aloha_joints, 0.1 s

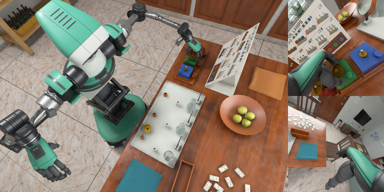R joints 105 82 -39 110 -99 115 -142, 396 -418 435, -1 0 -100, 94 -34 0, 96, tips 15 -12 123, 21 106 124, 4 106 125, -13 107 122, -28 104 102. L joints 119 109 -112 105 80 -51 3, 432 549 94, -2 3 -100, -100 -9 2, 47, tips 15 -13 124, 24 -75 125, 5 -75 125, -10 -43 56, -22 -42 50. Torso joints 183. Base. Camera 755 -260 1092, -36 31 -88, 78 62 -10
[2.084, 1.896, -1.955, 1.830, 1.392, -0.890, 0.059, 0.49, 0.015, -0.013, 0.124, 0.024, -0.075, 0.125, 0.005, -0.075, 0.125, -0.010, -0.043, 0.056, -0.022, -0.042, 0.050, 1.834, 1.430, -0.675, 1.924, -1.725, 2.012, -2.474, 1.00, 0.015, -0.012, 0.123, 0.021, 0.106, 0.124, 0.004, 0.106, 0.125, -0.013, 0.107, 0.122, -0.028, 0.104, 0.102, 0.183, 0.000, 0.000, 0.000]

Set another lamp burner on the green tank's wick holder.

[2.114, 1.842, -1.987, 1.653, 1.817, -0.942, -0.636, 0.34, 0.015, -0.027, 0.123, 0.023, -0.069, 0.125, 0.006, -0.068, 0.124, -0.010, -0.043, 0.056, -0.021, -0.041, 0.051, 1.834, 1.426, -0.676, 1.923, -1.728, 2.014, -2.474, 1.00, 0.015, -0.012, 0.123, 0.021, 0.106, 0.124, 0.004, 0.106, 0.125, -0.013, 0.107, 0.122, -0.028, 0.104, 0.102, 0.183, 0.000, 0.000, 0.000]
